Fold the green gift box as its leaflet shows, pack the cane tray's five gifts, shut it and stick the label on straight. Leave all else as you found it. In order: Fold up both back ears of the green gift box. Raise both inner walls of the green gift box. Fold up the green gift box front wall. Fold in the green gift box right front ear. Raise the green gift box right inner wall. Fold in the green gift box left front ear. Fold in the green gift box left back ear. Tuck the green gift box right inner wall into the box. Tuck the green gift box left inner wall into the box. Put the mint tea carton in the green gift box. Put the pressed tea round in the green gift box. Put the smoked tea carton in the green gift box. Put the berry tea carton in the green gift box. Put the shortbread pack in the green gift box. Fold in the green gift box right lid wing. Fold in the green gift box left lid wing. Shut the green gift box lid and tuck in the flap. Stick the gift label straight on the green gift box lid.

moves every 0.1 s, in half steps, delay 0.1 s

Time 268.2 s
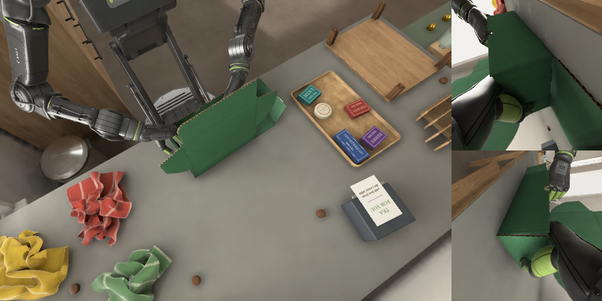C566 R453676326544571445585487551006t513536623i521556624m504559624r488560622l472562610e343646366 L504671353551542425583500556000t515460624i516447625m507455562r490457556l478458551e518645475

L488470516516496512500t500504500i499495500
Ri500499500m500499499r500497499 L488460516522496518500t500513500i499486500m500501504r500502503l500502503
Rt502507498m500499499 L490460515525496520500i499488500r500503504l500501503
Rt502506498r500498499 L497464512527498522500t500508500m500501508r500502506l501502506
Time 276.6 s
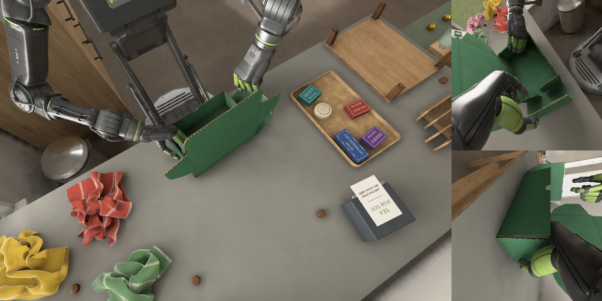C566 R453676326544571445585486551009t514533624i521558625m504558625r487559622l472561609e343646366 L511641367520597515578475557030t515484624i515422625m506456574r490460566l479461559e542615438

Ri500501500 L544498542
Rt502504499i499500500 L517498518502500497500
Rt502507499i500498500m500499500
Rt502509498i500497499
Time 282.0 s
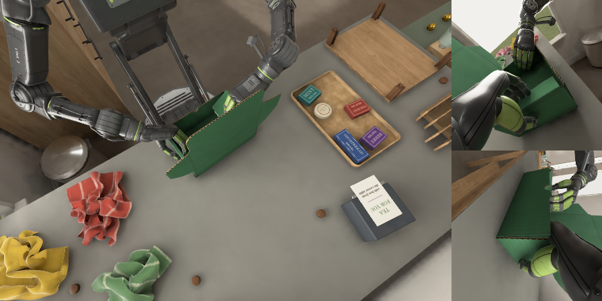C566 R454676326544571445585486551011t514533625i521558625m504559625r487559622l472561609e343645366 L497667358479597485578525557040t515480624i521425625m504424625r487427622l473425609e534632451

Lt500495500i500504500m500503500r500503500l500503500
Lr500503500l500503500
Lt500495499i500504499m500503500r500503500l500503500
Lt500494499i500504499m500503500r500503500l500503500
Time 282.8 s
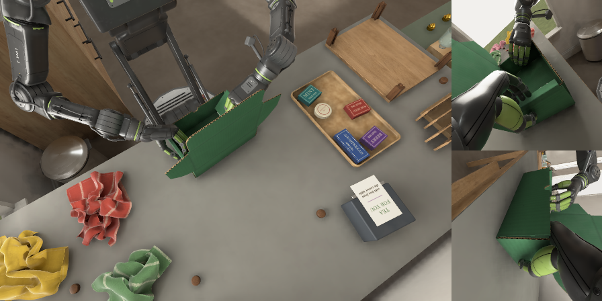C566 R454676326544571445585486551011t514532625i521559625m504559625r487559622l472561609e343645366 L498668358484598489579519558031t515476624i521430625m504429625r487432622l472431609e535631449

Rm500501500 Lt500498500
L496504500496498495500t500491498i499505499m500502500
L498516499489498488500t501486497i499507499m500503499
L500522500481496481500t501484496i500508498m500504499r500502500l500502500
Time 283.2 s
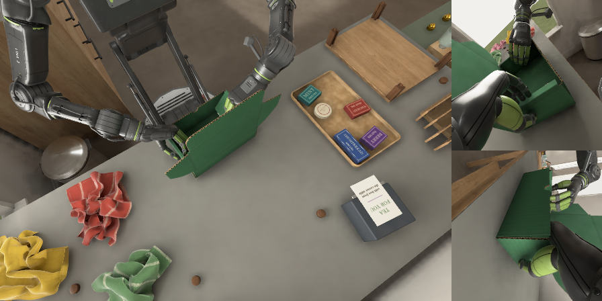C566 R454676326544571445585486551012t514532625i521559625m504560625r487559622l472561609e343645366 L498669358488598485579519558027t515473623i521432625m504431625r487433621l472431609e535631450

L497516501476494478500i500508498m500504499
L493512503474494477500t501487497i500508498m500504499l500503500
L494512501473494476500t501487497r500502500
L494514501473492476500t502486496i499508498m500503499
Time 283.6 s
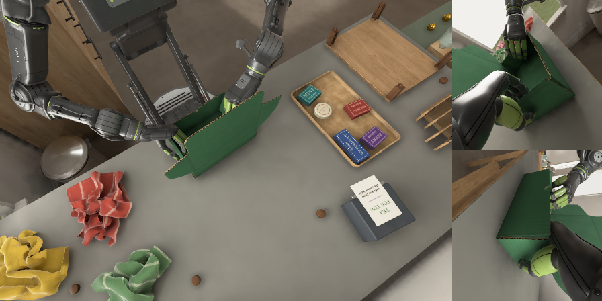C566 R453676326544571445585486551012t514532625i521559625m504560625r487559622l472561609e343645366 L498671358503595469580517558020t514470623i521435624m504434624r487434621l472434609e534632456

L497514501473492476500t502484495i499509498r500502499l500501500
L497516501473494476500t503483495i500510498m500503500r500502499
L498516499473494476500t504483495i500510498
L498516499473492476500t504482494i500511497m500504499l500501500
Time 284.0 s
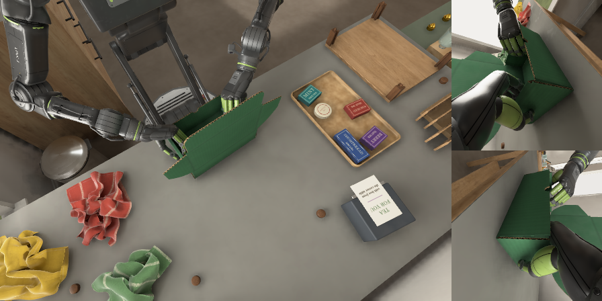C566 R453676326544571445585486551013t514531625i521559625m504560625r487558622l472561609e343645366 L498671358521585451579515559016t513468622i521436624m504436624r487437620l472435609e532634465

L498518499473492476500t504480494i499512497m500505499l500502500
Rt501503499r500502500l500502500 L498516499480494480500t505480493r500501500
L499514497490498489500t506479492i500513496m501505498l500502500
Rt502504499l500501500 Lt507477492i500514496m501506498l500502500
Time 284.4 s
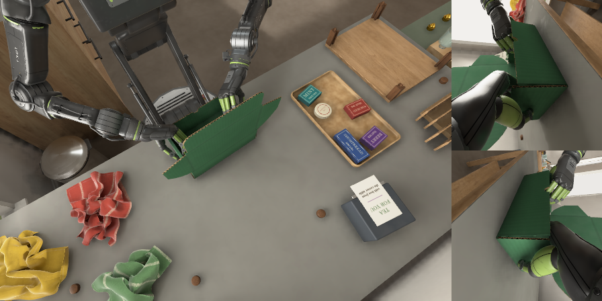C566 R453676326544571445585487551013t514531625i521559625m504560625r487560621l472562609e343645366 L499672358535570438578515560012t512466622i521439624m504438624r487438620l472437609e524641473

Rt502505499 Lt507476491r500501500
Rt502506499 Lt507475491i499514496m500506498
Lt508474489i499514495m500506497r500502500
Rt502507498 L502514497
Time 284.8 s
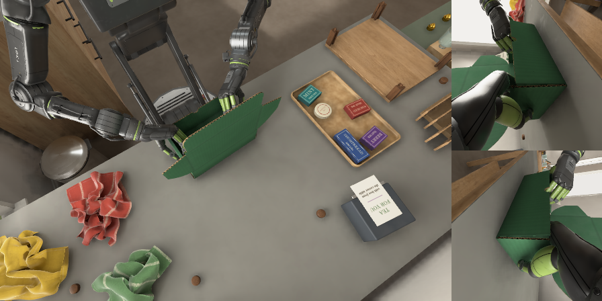C566 R453676326544571445585486551013t514531625i521559625m504560625r487560622l472562609e343645366 L499672358535570438578514560010t512465622i521440624m504439624r487439620l472439609e524640473

L507524500t509473488i499515494m500507497
Rt503508498 L511530502t509472488r501503499
L508536503t507472487
Rt503509498 L504540500t508473487l501503499
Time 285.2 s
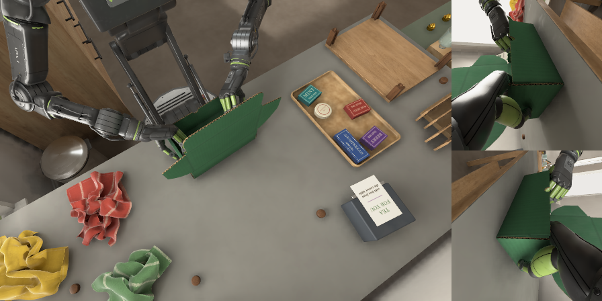C566 R453676326544571445585487550013t514532625i521559625m504560625r487560622l472562609e343645366 L499673358535569436579515560005t510461621i520442623m504440624r488438621l472437609e525640474

L504544498t509473486i500514494
Rt503509498 L504540498
L503538499t511473487l502503499
Rt503510498
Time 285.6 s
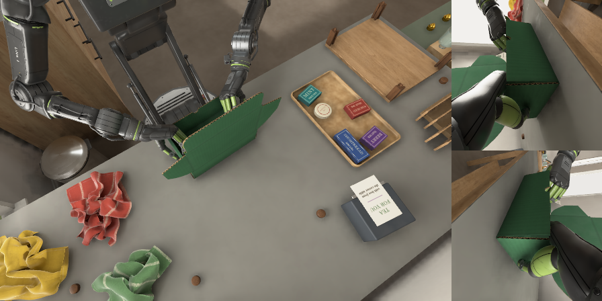C566 R453676326544571444585487550012t515532625i521559625m504560625r487560622l472562609e343646366 L500675358535568436579515560003t507460620i519444623m504441623r488438621l471436609e524640474

hold
Ll501502500
Rt503511497
hold
Lt507485494i500507497m500503499r500502500l501501500
Lt501499500i500501500m500501500r500501500l500501500
Rt503511496 Lt500499500
Rt503512496
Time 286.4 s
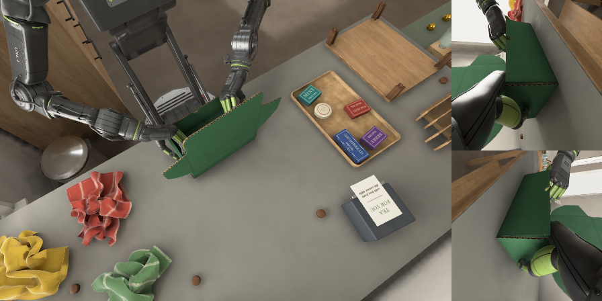C566 R453676326543571444586487550012t515533625i521559625m504560625r487560622l472562609e343646366 L499675358535570437578515560004t506461620i519443623m504440623r488438621l472435610e524640474

Lt502497499
hold
Lt509503503i502493503m500496502r500500501l501501500
R502500501t503500497i500511500m500511500r500510500l500509500 L506514499498502496500t506503502i501496501m500498501r500501500
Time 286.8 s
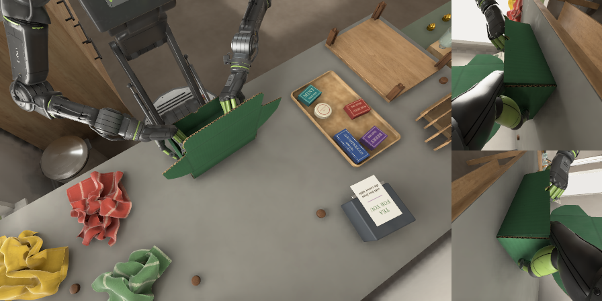C566 R453676326543571444586487550011t515533624i521559625m504560625r487560622l472562609e343646367 L499676358534572439578515561006t504463621i519443623m504441623r488439621l471436610e524640473

R500488500t503496498i500513500m500513500r500513500l500510500e492496497 L498492499498504496500t499499500i500501500m500501500r500500499l499500500
R498480499498494496500t502494498l500510500e492494495 L497478498496506495500t494499498i499502498m500500499r500498499l499497500
R498484499t501493499l500506500 L497480498t495502498i499499499m500497499r500495500l500495500
R499482502503498502500t499493500 L496482502503502499500t500509500i499491500m500490500r500490501l500490500
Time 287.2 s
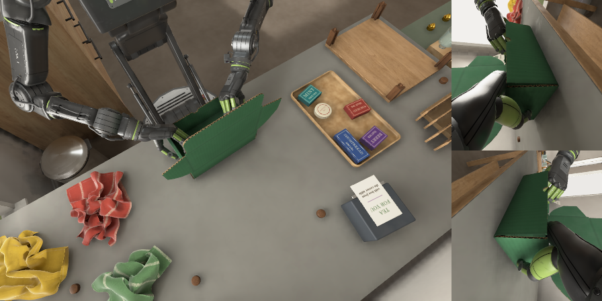C566 R453674326545570445584487552028t517529622i521571625m504572625r487572622l472572609e342645366 L499674358533571438580514558009t505465622i520442623m504440624r488438621l471435610e526639473

R498468506514498511500t498494502l500502500 L497470505515502507500t505511502i500489502m500490501r500491501l501490500
R496454507523496519500 L496454507525502513500t507510503i501491502l501493500
R493452507526496523500 L497452508530504516500t507506502i501494501m500496501r500497500
R491454506527498522500 L496454510530502516500l501500500
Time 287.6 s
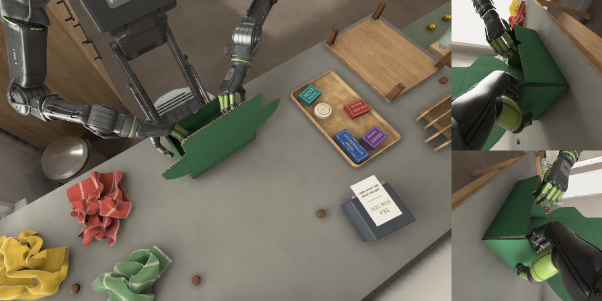C566 R452668327540578452585488552035t516522624i521572625m504573625r487573622l472575609e344643361 L498669359529578445580512559030t509475623i520431625m504430624r488428622l472425610e530636469

R489456502526502519500 L501456510529498518500t503501501
R486456500527506517500 L504456512526494519500i501499500
R482458498527508517500 L510458514525492520500
R481460497528510515500 L513460513525490520500
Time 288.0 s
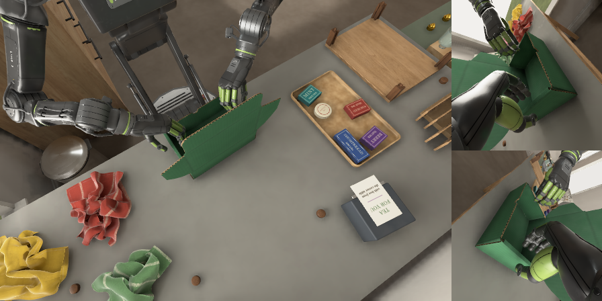C566 R449659328527591469587491549036t516521624i521572625m504573625r487573622l472575609e349639351 L498660362518591463578509561035t514478624i520428625m504428625r488427621l473425610e536629462

R482460495528512515500 L514462511525488520500t501501500
R465464492525516513500t499497500i500503500m500503500r500503500l500503500 L507464519521486516500t501511500i500489501m500489501r500490500l500490500
R433470486517524506500 L498466534514480504500t501513500i500487501m500487501r500487500l500489500
R406476483511530502500m500502500l500502500e415472529 L488468545509478496500i500489500m500489500
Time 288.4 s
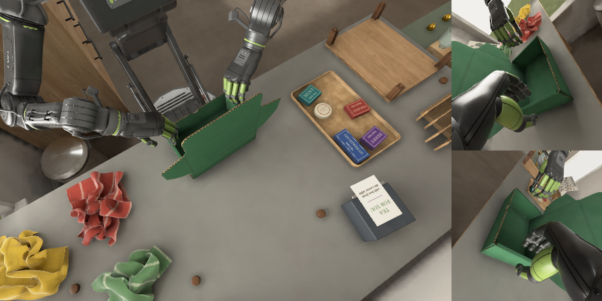C566 R444652328515598486592491539037t515521624i521573625m504573625r487574622l472576609e350634346 L500652366507598481571508569040t515481625i521426625m504426625r488425622l473422610e539625459

R396478484509532501500t500499500e407466538 L485468547507478493500l500495499
R397478483509532501500 L487474539507480493500
R399478481509530501500
R400478479511530502500e420450551 L500496504t500501500
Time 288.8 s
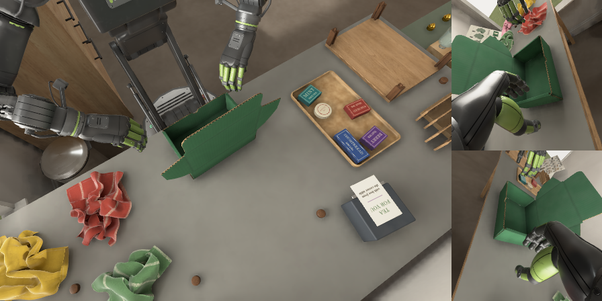C566 R420646324512599491599490513041t515519624i521575625m504575625r487576622l473578609e326623356 L498646376514598489559501581061t515491625i521415625m504415625r488414621l472412609e541622462

R401478480511532502500e439470559
R400478482510532504500e458496563
R399478484510532504500e472510563
R417482485508526503500e483512549
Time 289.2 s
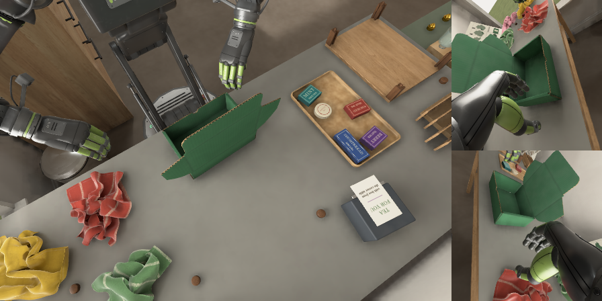C566 R398642320510599496599490489041t515519624i521575625m504575625r487576622l473578609e316621370 L498646376514599490559500581062t515492625i521415625m504415625r488414621l472412609e541621462

R457492494
hold
hold
hold
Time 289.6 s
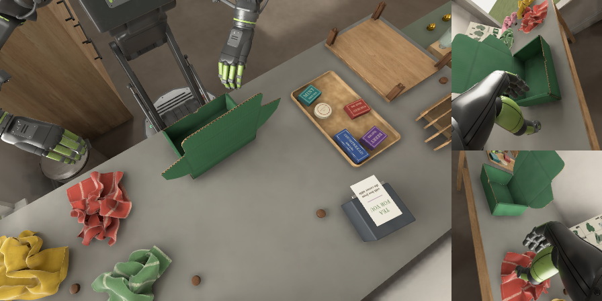C566 R389640318509600498598491481041t515519624i521575625m504575625r487576622l473578609e315621373 L498646376514599490559500581062t515492625i521415625m504415625r488414621l472412609e541621462

hold
hold
R503498499
hold
hold
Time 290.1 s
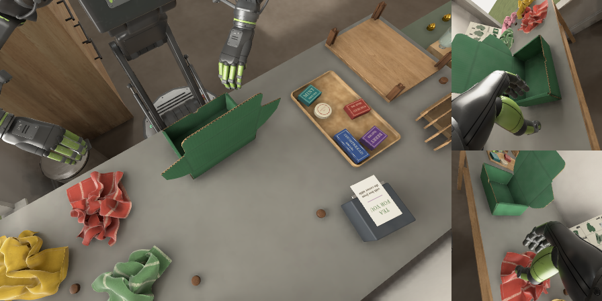C566 R390640318508600498598491481041t515519624i521575625m504575625r487576622l473578609e315621372 L498646376514599490559500581062t515492625i521415625m504415625r488414621l472412609e541621462

R502500501
L501498503
hold
Lt500502500i499497501m500504499
Lt500507500i498491501m500518491r500514497l501506501
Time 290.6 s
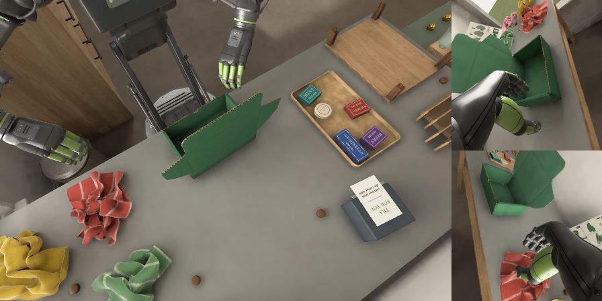C566 R390641318508600498598491481041t515519624i521575625m504575625r487576622l473578609e315621372 L498646376514599490559500581062t515492625i521415625m504415625r488414621l472412609e541621462

Lt500514500i496485500m502537471r501535482l503528498
Lt500517499i495484498m502534459r502544457l507548477
Lt500513498m503521461r501529452l505541457
Lr501511469l503520457
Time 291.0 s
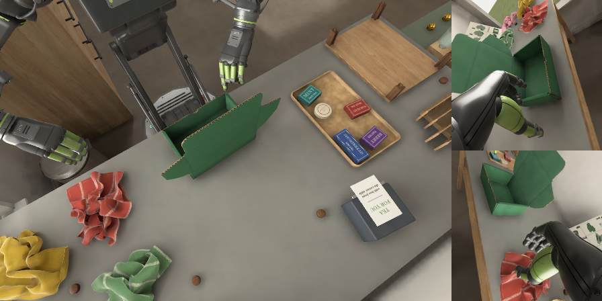C566 R390641318508600498598491481041t515519624i521575625m504575625r487576622l473578609e315621372 L498646376514599490559500581066t515506625i517399625m505450598r489450602l476442605e541621462

Ll500501476
Lm500500497r501500498l500497492
Lr501500498l500499497
Lm500500499r500499495l500500497 B505506500
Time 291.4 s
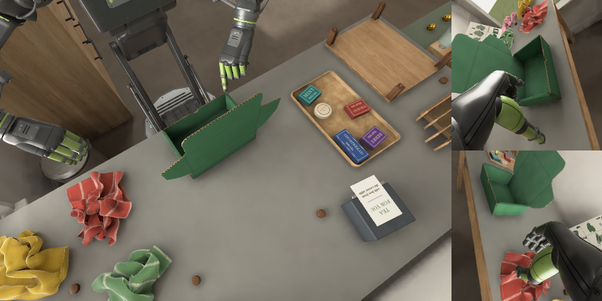C566 R390641318508600498598491481041t515519624i521575625m504575625r487576622l473578609e315621372 L498646376514599490559500581070t515512623i515397625m506456575r490461571l478461563e541621462

B514517500
B524529500
B532538500
B534541500
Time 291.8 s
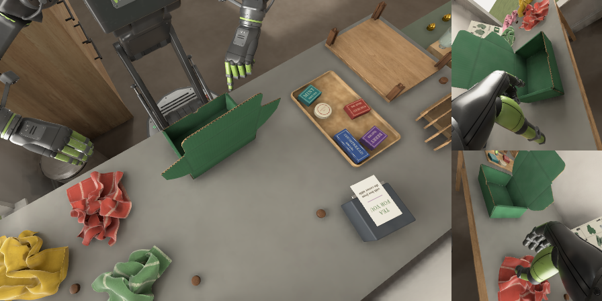C566 R397641317509600498598491481041t515519624i521575625m504575625r487576622l473578609e323621371 L504645375515598489559500581071t515512623i515397625m506456574r490460566l478461560e550621461

B532539500
B526531500
B516519500
hold
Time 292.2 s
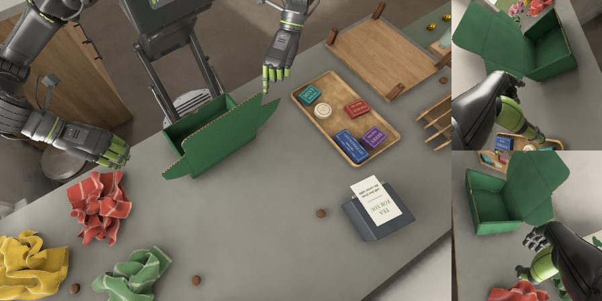C566 R422640314508600498598492481041t515519624i521575625m504575625r487576622l473578609e347621368 L530646371513599490559501581071t515512623i515397625m506456574r490460566l478461560e573621458

hold
hold
hold
hold
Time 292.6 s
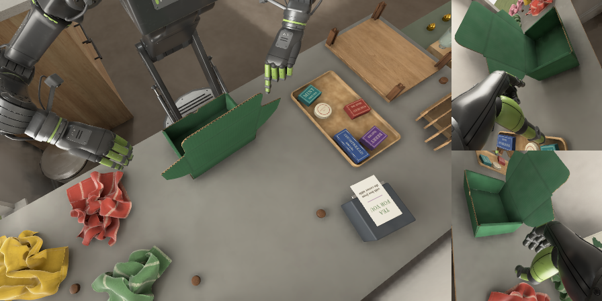C566 R420641314509600498598491481041t515519624i521575625m504575625r487576622l473578609e346621368 L528645372514598489559500581071t515512623i515397625m506456574r490460566l478461560e573621458

hold
hold
hold
hold
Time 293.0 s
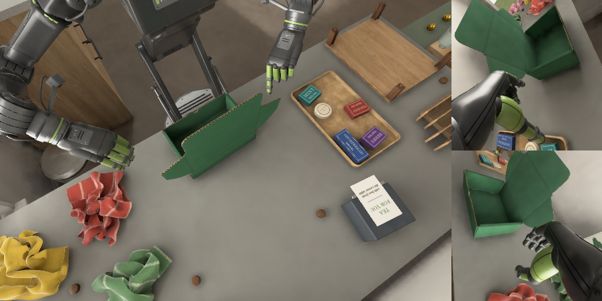C566 R422641314508600498598492481041t515519624i521575625m504575625r487576622l473578609e346621368 L529646371514599490559500581071t515512623i515397625m506456574r490460566l478461560e573621458

L522504507500474500500t500492501i500508501
L545512512500450500500t500489501i500512501
L553514514500440500500t500485501i500511500
L553514514498438499500t500489500
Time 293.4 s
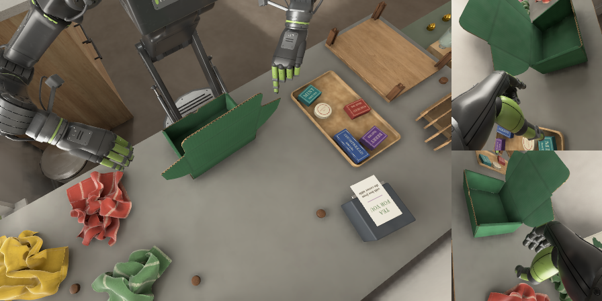C566 R421641314508600498598491481041t515519624i521575625m504575625r487576622l473578609e346621368 L535648373515599494538500592056t515503624i515408627m506456574r490460566l478461560e572621463

L551514513498438499500t500494500
L551514513501440498500t500495500i500503500
L551512513501440498500t500487500i500514500m500500498r500500498l501500498
L553514514500440500500t500495500i500505500m500500499r501500500l501500499
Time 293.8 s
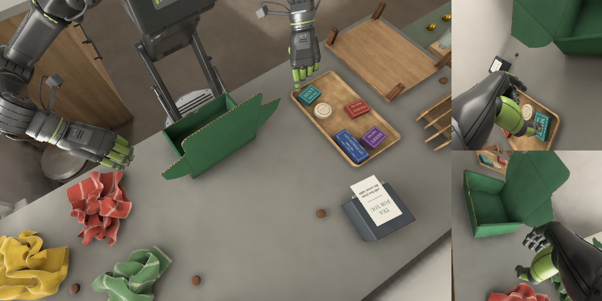C566 R421641314508600498598491481041t515519624i521575625m504575625r487576622l473578609e346621368 L545650375517599500499500600046t515495624i515410625m506456574r490460566l478461560e571623465

L553514514500438500500t500502500i500498500m500500501r500500501
L554514513501438498500m500500501l500500501
L552514511501440498500m500500501
L549514512501444498500t500502500
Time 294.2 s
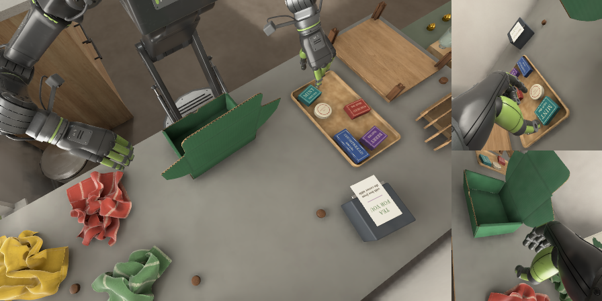C566 R421641314508600498598491481041t515519624i521575625m504575625r487576622l473578609e346621368 L556654378515599508454500589042t515492624i515414626m506456574r490460566l479461559e568627464

L530508509501464498500
L510502504
L502498501
hold
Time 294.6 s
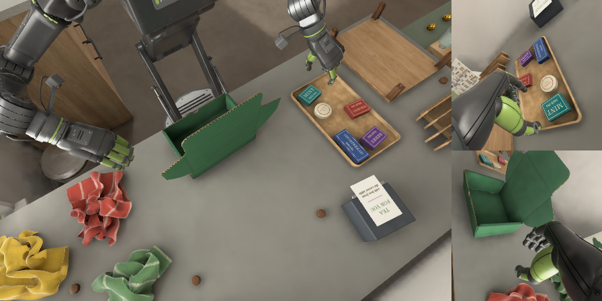C566 R421641314508600498598491481041t515519624i521575625m504575625r487576622l473578609e346621368 L563656380513599512432500574044t515494624i515413626m506456574r490460566l479461560e567630461

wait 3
L502500501
hold
hold
L500498500
hold
L501518503t500496500i500504500
L501554503
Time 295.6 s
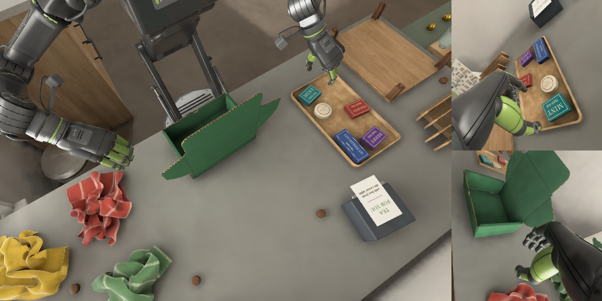C566 R421641314508600498598491481041t515519624i521575625m504575625r487576622l473578609e346621368 L563656380513598512433500574044t515494624i515413626m506456574r490460566l479461560e567630461

L500576504t500499500i499500500
L500578504t500496500i500504500m500500499r500500499l500500499
L501566503t500498500i500502500m500501500l500501500
L501554503t500496500i500505500m500500499l500500499
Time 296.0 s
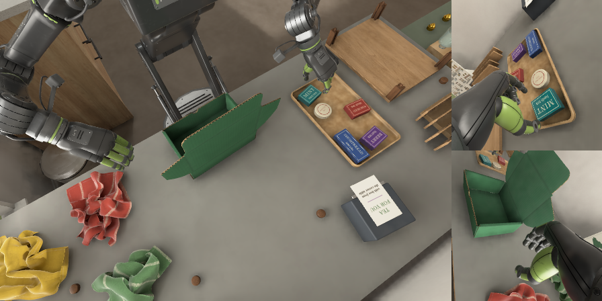C566 R421641314508600498598491481041t515519624i521575625m504575625r487576622l473578609e346621368 L563671380513598512432499574038t515490624i515417626m506456574r490460566l479461559e563634466

L499534502t500501500i500500499m500500501l501500500
L499514502t500501500i500499500r500500501
Lt501496500i500505500
Lt501496500i500505500
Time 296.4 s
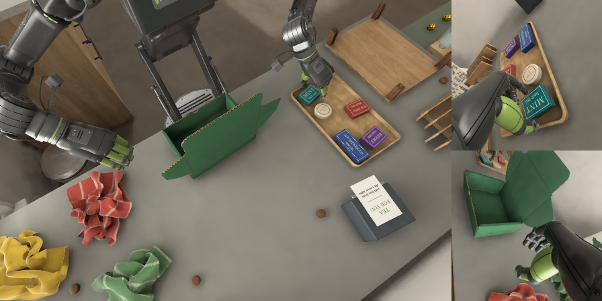C566 R421641314508600498598491481041t515519624i521575625m504575625r487576622l473578609e346621368 L563677380513598512432500574036t514488624i515418625m506457574r490460566l479461559e561635467

Lt501496500i500505500
Lt501495500i500505500
hold
Lt501500500i500501500
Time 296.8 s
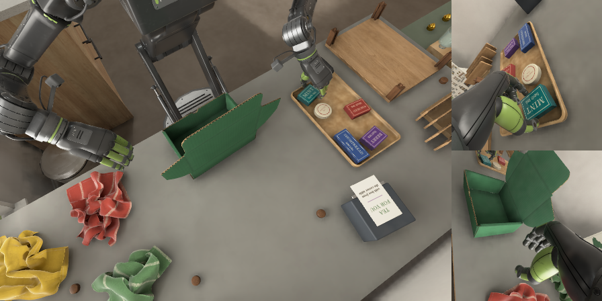C566 R421641314508600498598491481041t515519624i521575625m504575625r487576622l473578609e346621368 L563677380512598512432499574032t514487624i515424625m506457575r490460566l479461559e561635467

Lt502494500i501505499m500500499r500500499
Lt502488499i501510498m500500497r500500497l500500498
Lt502483498i501513497
Lt502484498i501512498m500500497r500500497l501500497
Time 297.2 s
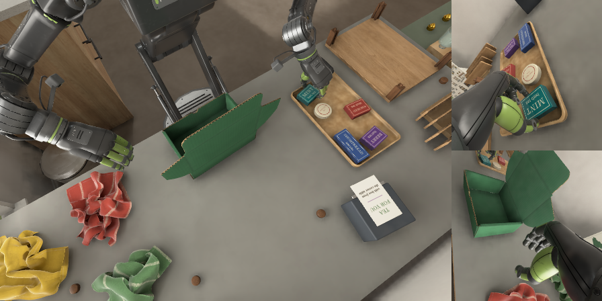C566 R421641314508600498598491481041t515519624i521575625m504575625r487576622l473578609e346621368 L563677380512598512432499574031t514487624i515426625m506457573r490460565l479461558e561635467

Lt502483498i501512498m500500497r500500497
L503496499m500500497r500500497l501500498
L497460498498502499500m500500497r500500497l500500498
L484422495498506499500i501513498m500500497r500500497l500500498e519482481
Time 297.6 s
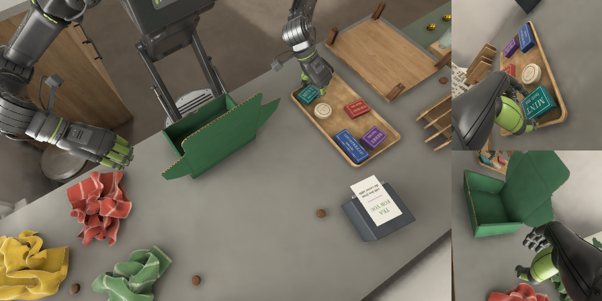C566 R421641314508600498598491481041t515519624i521575625m504575625r487576622l473578609e346621368 L562676380512598512433499574029t514486624i515426625m506456569r490460561l479461555e561635467

L454418487500524500500
L421436479500540500500m500500497r500499497l500499498
L407448475500548500500
L405454475500548500500i502515497m500500497l500499498
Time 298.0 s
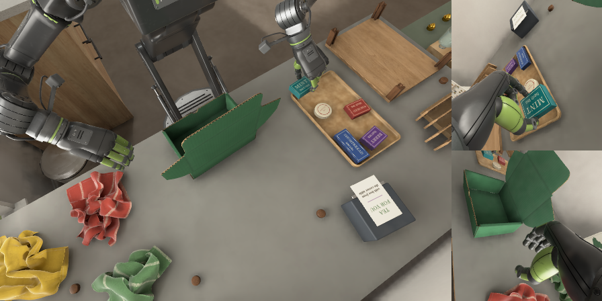C566 R421641314508600498598491481041t515519624i521575625m504575625r487576622l473578609e346621368 L548659376516598508454500589029t514485624i515426625m506456565r490460558l479460553e564633459

L404456472502548501500
L405460471502548501500m500499498r499499499l500499499
L404468468499550502500
L402476464499550502500
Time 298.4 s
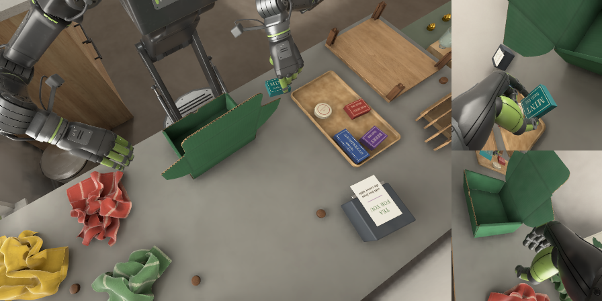C566 R421641314508600498598491481041t515519624i521575625m504575625r487576622l473578609e346621368 L530652371518598503484500599029t514485624i515426625m506456563r490459557l478459551e563635449

L402486460501550503500m500499500r500498499
L403496455501548503500
L404502454499548502500e472502428
L407502453499548502500e471498430
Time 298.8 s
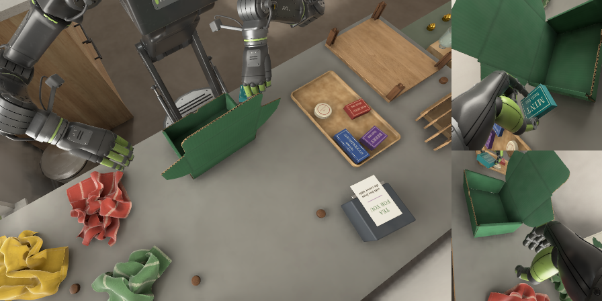C566 R421641314508600498598491481041t515519624i521575625m504575625r487576622l473578609e346621368 L508650361517598497520500598030t514485624i515426625m506455563r490457556l478459551e557638433

L407500453499548502500e466496431
L406500455499548502500
L406500455499548502500
L407502453499548502500
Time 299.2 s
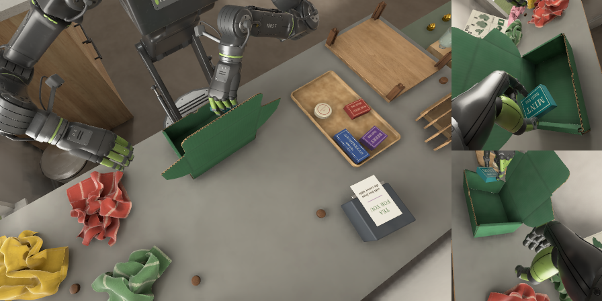C566 R421641314508600498598491481041t515519624i521575625m504575625r487576622l473578609e346621368 L487650351515598491554499584030t514485624i515426625m506455563r490457556l478459551e550637417

L407502453499548502500
L410506455501544503500
L428528464501532503500
L451548473499518502500
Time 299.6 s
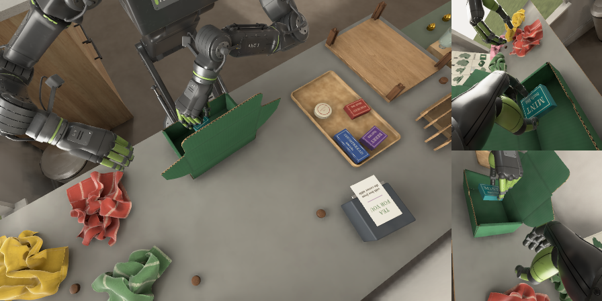C566 R421641314508600498598491481041t515519624i521575625m504575625r487576622l473578609e346621368 L467652341511598487579499561030t514485624i515426625m506455563r490457556l478459551e539634403

L477540488499508502500
hold
hold
Lt500485498
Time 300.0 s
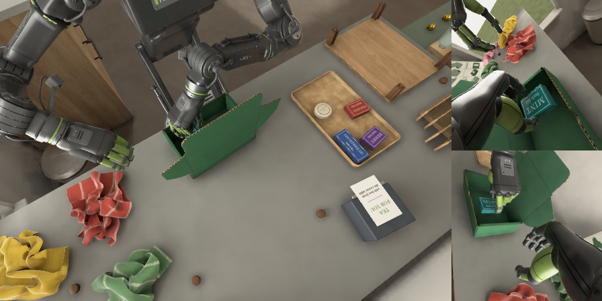C566 R421641314508600498598491481041t515519624i521575625m504575625r487576622l473578609e346621367 L462658338510598486583499556030t514485624i515426625m506455563r490457556l478459551e534635401

hold
hold
L501530503
L501562503
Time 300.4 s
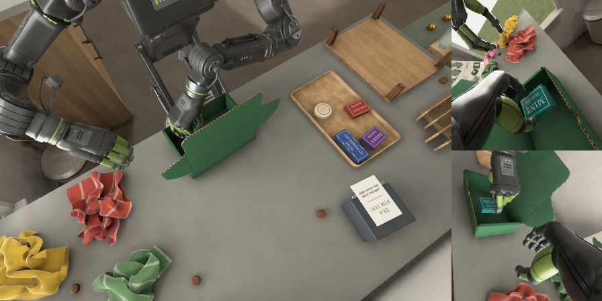C566 R421641314508600498598491481041t515519624i521575625m504575625r487576622l473578609e346621368 L462659338510598486582500557030t513485624i515426625m506455563r490457556l478459551e534635402

L502574504
L502568504
L501554503
L501538503
